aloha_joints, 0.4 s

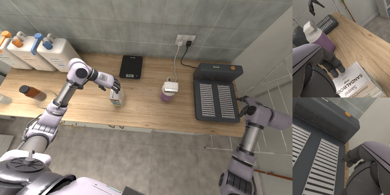R joints 22 23 85 23 -71 -2, 592 -426 140, 0 0 -100, 100 0 0, 96, tips 15 -12 123, 26 105 124, 5 106 125, -16 106 122, -40 102 103. L joints 4 41 113 76 -91 -55, 416 328 161, 0 -1 -100, -23 97 -1, 62, tips 15 -6 124, 24 -84 125, 5 -83 125, -14 -83 122, -35 -79 110. Torso joints 710. Base. Camera 212 20 817, 34 13 -93, 36 -93 0
[0.076, 0.713, 1.970, 1.335, -1.585, -0.954, 0.65, 0.015, -0.006, 0.124, 0.024, -0.084, 0.125, 0.005, -0.083, 0.125, -0.014, -0.083, 0.122, -0.035, -0.079, 0.110, 0.384, 0.396, 1.488, 0.406, -1.233, -0.034, 1.00, 0.015, -0.012, 0.123, 0.026, 0.105, 0.124, 0.005, 0.106, 0.125, -0.016, 0.106, 0.122, -0.040, 0.102, 0.103, 0.710, 0.000, 0.000, 0.000]

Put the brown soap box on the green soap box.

[-0.039, 1.115, 1.894, 1.697, -1.351, -1.085, 0.90, 0.015, 0.004, 0.124, 0.025, -0.097, 0.125, 0.005, -0.097, 0.125, -0.015, -0.097, 0.122, -0.038, -0.095, 0.107, 0.385, 0.396, 1.488, 0.406, -1.234, -0.034, 1.00, 0.015, -0.012, 0.123, 0.026, 0.105, 0.124, 0.005, 0.106, 0.125, -0.016, 0.106, 0.122, -0.040, 0.102, 0.103, 0.710, 0.000, 0.000, 0.000]
